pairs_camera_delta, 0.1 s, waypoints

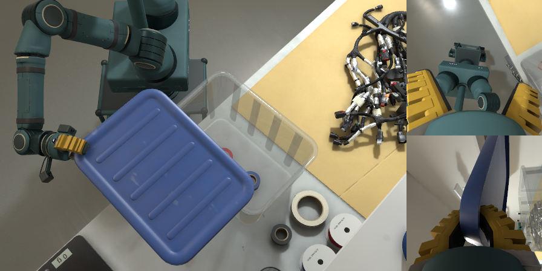R -291 37 1115, 89 10 -45, 37 44 82, 8. L 140 -537 1306, 3 43 90, 0 90 -43, 87. Camera 1364, -3 -43 -90

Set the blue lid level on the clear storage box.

R: position x=+31 y=-16 z=+8 rotation rx=-3.1 ry=-2.3 rz=+0.2 grip=-8 | L: position x=+0 y=-1 z=-1 grip=+1
